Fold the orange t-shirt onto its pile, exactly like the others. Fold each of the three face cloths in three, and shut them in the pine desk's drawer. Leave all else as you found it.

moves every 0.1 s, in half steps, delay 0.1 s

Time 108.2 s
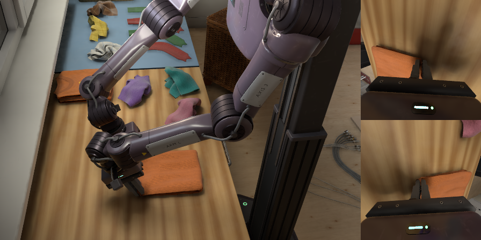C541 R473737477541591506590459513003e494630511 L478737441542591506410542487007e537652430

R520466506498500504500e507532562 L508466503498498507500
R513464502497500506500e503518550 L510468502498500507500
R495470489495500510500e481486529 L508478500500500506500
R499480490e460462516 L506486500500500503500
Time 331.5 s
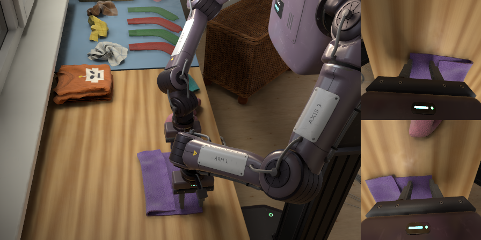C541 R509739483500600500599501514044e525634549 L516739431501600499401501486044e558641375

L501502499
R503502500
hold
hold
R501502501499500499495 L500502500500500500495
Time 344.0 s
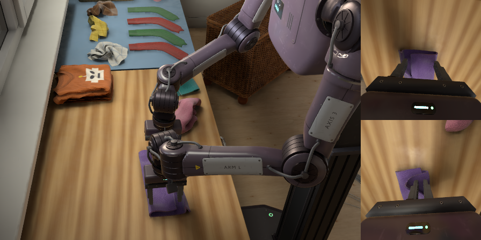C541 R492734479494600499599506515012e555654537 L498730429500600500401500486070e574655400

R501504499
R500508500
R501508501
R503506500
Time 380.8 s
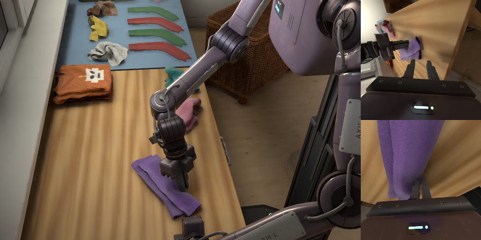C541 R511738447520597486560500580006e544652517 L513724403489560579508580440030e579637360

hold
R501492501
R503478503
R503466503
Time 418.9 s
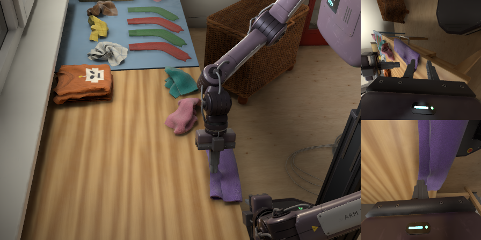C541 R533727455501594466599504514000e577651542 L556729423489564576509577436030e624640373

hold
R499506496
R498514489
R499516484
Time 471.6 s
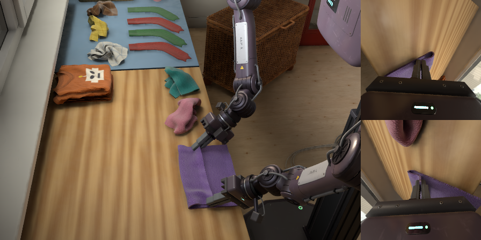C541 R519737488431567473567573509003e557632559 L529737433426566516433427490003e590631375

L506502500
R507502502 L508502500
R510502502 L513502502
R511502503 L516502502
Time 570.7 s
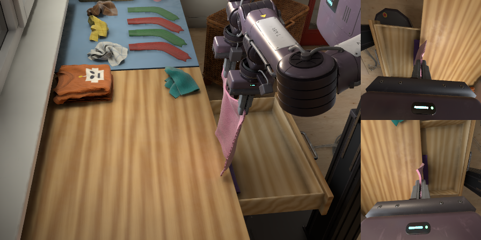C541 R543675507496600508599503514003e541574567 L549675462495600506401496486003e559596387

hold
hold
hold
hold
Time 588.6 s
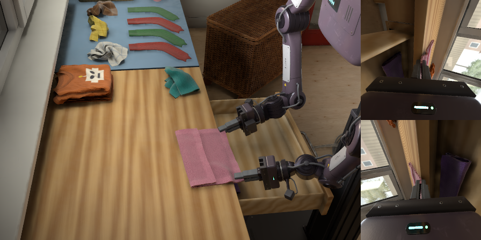C541 R543739515409529470529596504003e599652562 L551740460405530504470405496003e617657419

L499500499
hold
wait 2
Re507498507
Re519498512
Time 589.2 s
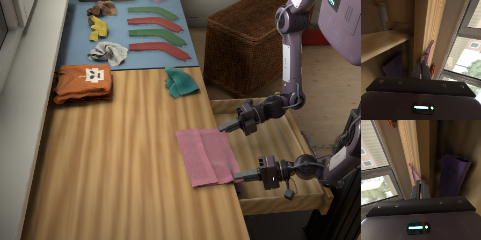C541 R543739515409529470529596504003e599652561 L551740460405530504470405496003e617657419

Re531498512
Re535498511
Re535496508
Re537496507
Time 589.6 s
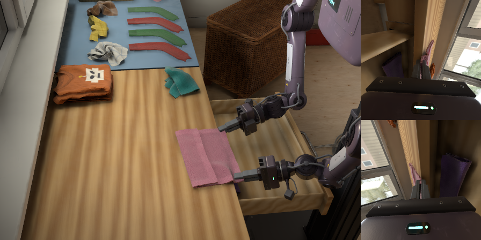C541 R542739515409529469529596504003e607652564 L551740460405530504470405496003e617658418

Re539496504
Re538496503
Re538496500
Re538496497
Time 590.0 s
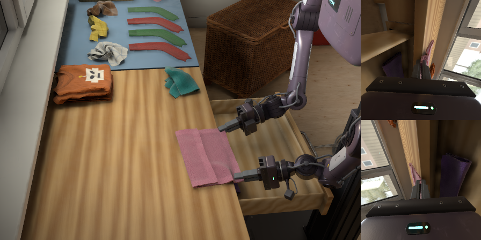C541 R542739515409529469529596504003e613651564 L551740460405530504470405496003e617658418

Re538496494
Re538496494
Re538496491
Re537496487
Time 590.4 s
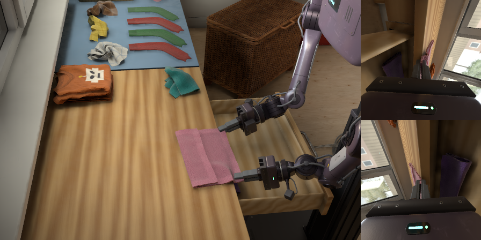C541 R542739515409528469529596504003e622651563 L551740460405530504470405496003e617658418

Re536496486
Re534496484
Re535496481
Re532496478
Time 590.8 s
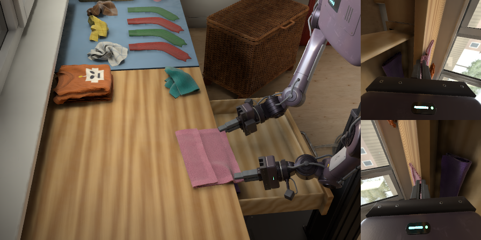C541 R542739515409529469529596504003e632650559 L551740460405530504470405496003e617658418

Re529496475
Re528498474
Re526498473
Re524498470
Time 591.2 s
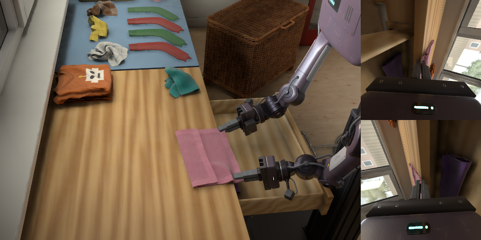C541 R542739515409528469529596504003e638649553 L551740460405530504470405496003e617658418

Re519498468
R501502499502500496500e519498471 L500498500501500499500
R499494499503498486500e524490491 L503490500502498490500
R499486499504498477500 L504480499503498480500
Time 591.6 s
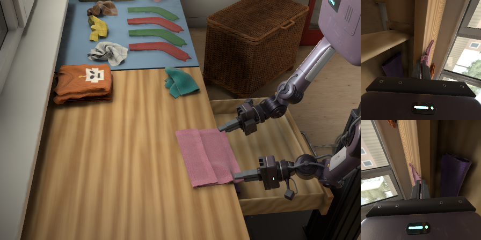C541 R542739515409529470529595504003e641649548 L551740460405530504469405495003e616658418

R496480498504498475500 L504476499505498476500
R496476496504496475500 L506474500504498475500
R494476497504496475500 L504476502504498475500
R494476500505496473500 L503478500504496475500
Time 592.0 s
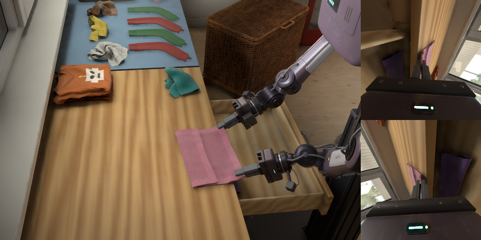C541 R541735514417546469546588508003e646645552 L552735460411546503454412492003e611654403

R492476497507498472500 L497478500505496473500
R489476497505498470500 L492478497507498472500
R485476495505498470500 L487480495507498469500e478470447
R482474495507498469500 L485482495507498469500
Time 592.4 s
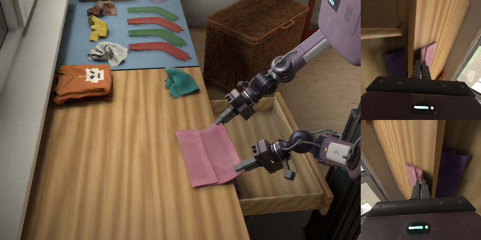C541 R539730514429564469563576512003e647643556 L551730460422563503437423488003e608650392

R482478495507498469500 L482482498507498469500
R482482495505496468500 L482484498507498469500
R480484497505496468500 L480486497507498469500
R480488497508496468500 L482490495508498468500
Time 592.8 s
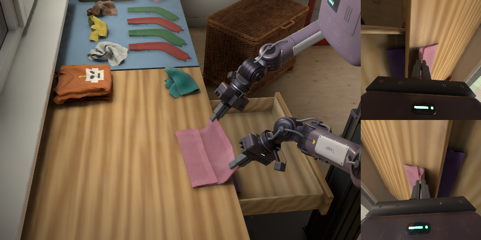C541 R534725513449581472581557517003e639647558 L546726459441581505420443483003e607644381

R479492495508498468500e437536471 L482492495508498468500
R476492495507498466500e431540453 L482494495508498468500
R475494494507496466500e418538439 L479494495508498465500
R473494495510496466500e412532426 L479496492508498465500
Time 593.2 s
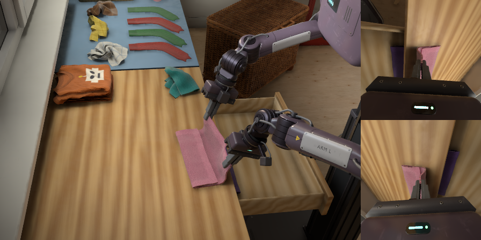C541 R529723512471592476591534521003e624655549 L541724458462592509409464478003e614648386

R475498496510498466500e408526416 L479498492507498466500
R476500495508498468500e404516415 L480500494505498468500e475530584
R476502492507498469500e406504423 L480502494507500469500
R476504492507500469500 L479504495508500471500
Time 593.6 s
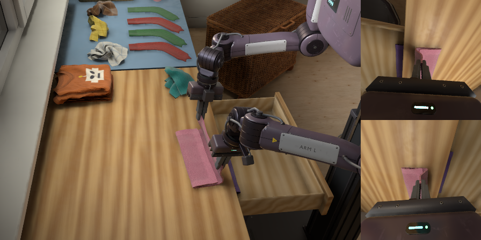C541 R523723511492598481596513524003e609658536 L537724457482598513404486475003e613654399

R478506491508500471500 L480506497508500471500
R478508491508500471500 L480508497508502471500
R478510494507500472500 L482508498508502471500
R479512495508500473500 L482510498507500472500
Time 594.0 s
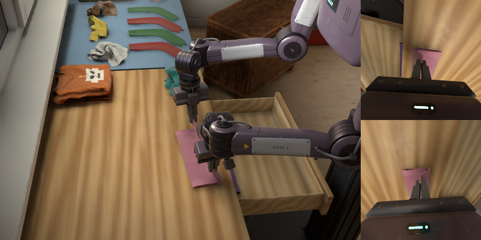C541 R518725509514598486596490524003e591656526 L532726456504598520404509475003e600654413

R482514495508500476500 L483512497506500475500
R482518495505500479500 L486514497506500478500
R483522494503500480500 L486516497505500479500
R485522495506500480500 L485518495503500480500
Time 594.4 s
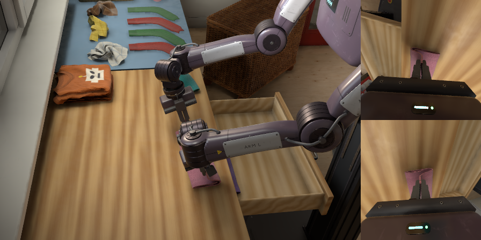C541 R513728508533594490592470524003e574650527 L527729455523594525407529476003e583646418

R486520497506500480500 L486518494503500483500e424432522
R487516498503500483500e415426492 L490514493503500483500e440436521
R490510501503500489500e444444476 L497508497502500487500
R500502500504500493500e471464467 L503502500502500490500
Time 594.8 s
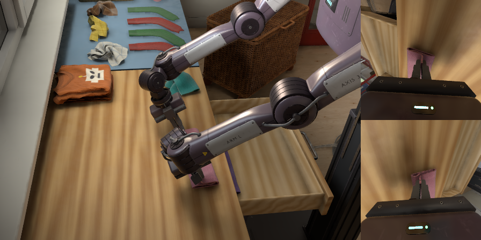C541 R508734507547588493587456522003e555636528 L523733454536589528413543477003e567632422

Re487480474 L506500497
R511494498
hold
hold
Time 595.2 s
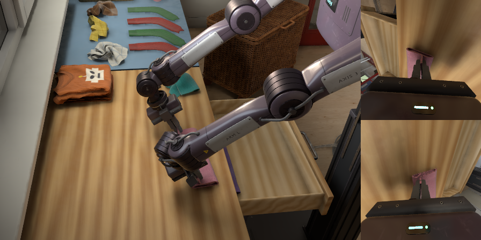C541 R507734507549587495585453521003e552632523 L522734454540587528414547478003e565629424

hold
hold
hold
L510494499501500499500
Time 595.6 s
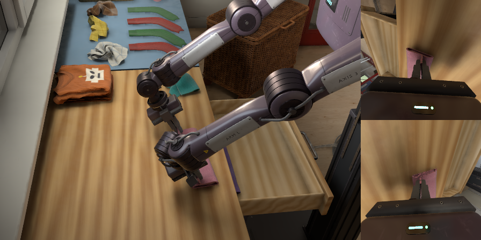C541 R507735507549587495585453522003e553633523 L522734454540587528414547478003e565629424

hold
L507494499
hold
hold
R507490502500500500510 L507492499499500501510
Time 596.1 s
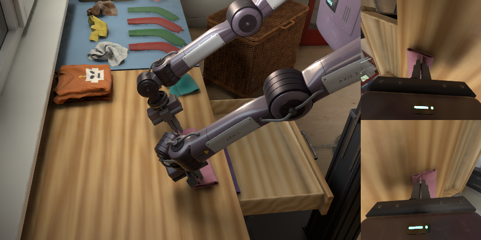C541 R507735507549587495585453522003e553633523 L523734454541587529415547478003e565629424

R510486502500500503515 L510490499497502506515e507510496
R513484502498500504500 L510490499498502507500e514520495
R511486500497500506500 L510490499500500506500e516520496
R499488499498500510500 L500490497497500508500
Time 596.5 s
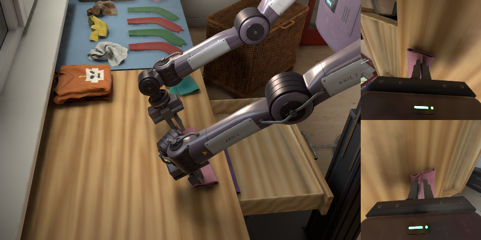C541 R508733507548588494586454522018e561641523 L523733454538588527413544478003e567632423

R492492497498500513500 L492492497495500513500
R485494495495500515500 L486492497497500514500
R480494497495500515500 L482492495498500516500
R479492495495500518500 L479490495497500517500
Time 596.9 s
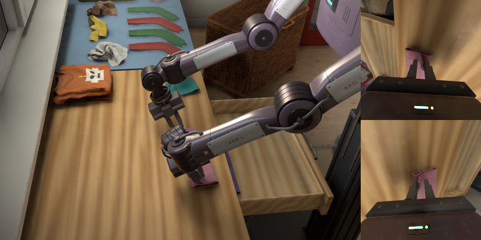C541 R506731507540592492590463523018e568645523 L521732454530592525410536477018e572637421

R479488495494500520500 L480488494495500518500
R483486497495500518500 L483486497495500521500
R486484497497500520500 L489484497495500521500
R496482496495500521500 L497482503497500520500
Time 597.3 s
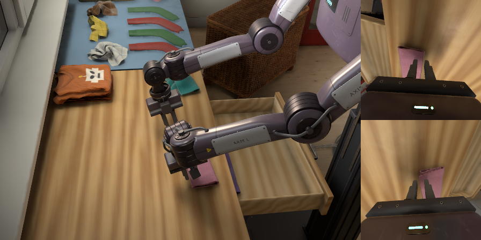C541 R501729506527596489594476524018e572648523 L516730453517596522405522476018e578642419

R507480496494500520497 L504480507495500518497
R513480496495500518500 L511478514495500518500
R516482496495500518493 L514480517495500521492
R520488498497500520500 L515490516495500521500
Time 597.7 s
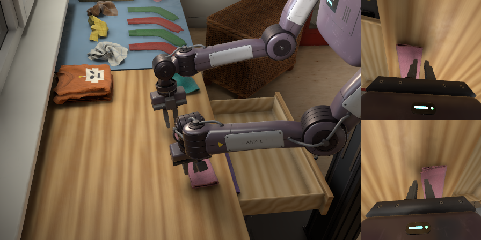C541 R501725505512598485597492525018e583653522 L516725454503598518403507476018e588649416

R521496496495500518500e554512490 L517496515497500517500
R516500496497500511500e530506494 L512498510498500510500
Re504502504
hold
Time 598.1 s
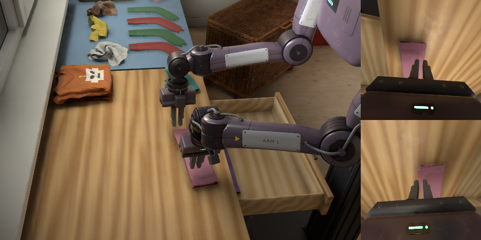C541 R505724504500598482597505524011e594656521 L519724458491598515403495476010e597652412

R499500501500500500497e490500512 L500500500
R513500502497500506500e509504516 L508502503498500507503
R531504501495500513489 L522504509497500514490
R548508499495500518500 L536510512495500518500
